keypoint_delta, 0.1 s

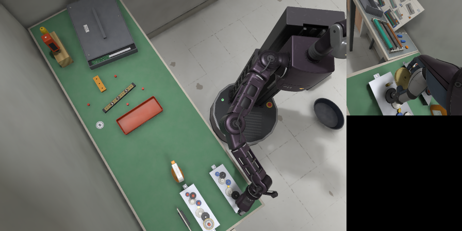R 315 1253 -92, 0 100 0, -51 0 -86, 30, tips 14 11 91, 13 68 92, 5 38 54, -9 35 48, -18 35 43. Base. Camera 2234, 0 97 25, 100 0 0

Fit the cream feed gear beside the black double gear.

R501504500491500486507500512t500506499i501495499m500500500r500500500l500500500 B500500500
